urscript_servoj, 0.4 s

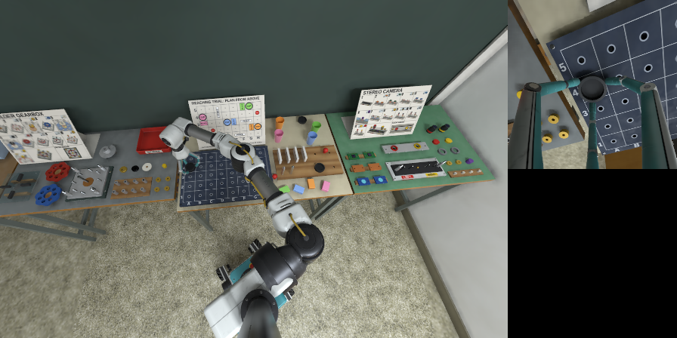R joints 84 11 -85 38 -98 85 17, 719 -58 35, 0 0 -100, -99 -17 0, 57, tips 0 -35 199, 32 18 199, -29 17 199. Torso joints 345. Base. Head -36 62. Camera 67 -43 1031, 37 -27 -89, -59 -81 0
servoj([1.4683, 0.1950, -1.4861, 0.6570, -1.7036, 1.4891, 0.2913])
rq_move(172)
set_thumb([0.000, -0.035, 0.199])
set_index([0.032, 0.018, 0.199])
set_middle([-0.029, 0.017, 0.199])
set_torso([0.345])
set_base([0.000, 0.000, 0.0000])
set_head([-0.6306, 1.0836])

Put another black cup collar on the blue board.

servoj([1.5028, 0.2116, -1.4789, 0.6897, -1.6934, 1.5268, 0.3059])
rq_move(151)
set_thumb([0.000, -0.042, 0.199])
set_index([0.036, 0.021, 0.199])
set_middle([-0.036, 0.021, 0.199])
set_head([-0.6280, 1.0837])
